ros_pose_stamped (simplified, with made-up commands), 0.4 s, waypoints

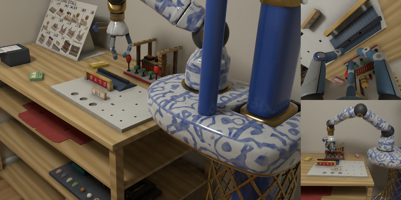R 570 -57 144, 0 -1 -100, 37 -93 1, 35, tips 0 -26 146, 22 13 147, -21 13 146. Base. Camera -598 903 647, 64 -64 -43, -70 -72 1
pose: {position: {x: 0.5704, y: -0.0573, z: 0.1438}, orientation: {x: 0.982, y: 0.190, z: 0.001, w: 0.004}}
gripper: {position: 0.0345}
thumb: {thumb_x: 0.0000, thumb_y: -0.0255, thumb_z: 0.1465}
index: {index_x: 0.0217, index_y: 0.0128, index_z: 0.1469}
middle: {middle_x: -0.0214, middle_y: 0.0129, middle_z: 0.1464}
base: {forward: 0.0000, left: 0.0000, turn_left: 0.000}

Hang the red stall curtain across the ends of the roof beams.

pose: {position: {x: 0.6082, y: 0.0173, z: 0.0950}, orientation: {x: 1.000, y: -0.014, z: -0.002, w: 0.002}}
gripper: {position: 0.0346}
thumb: {thumb_x: 0.0000, thumb_y: -0.0259, thumb_z: 0.1467}
index: {index_x: 0.0220, index_y: 0.0132, index_z: 0.1468}
middle: {middle_x: -0.0216, middle_y: 0.0129, middle_z: 0.1463}
base: {forward: 0.0001, left: 0.0000, turn_left: 0.000}
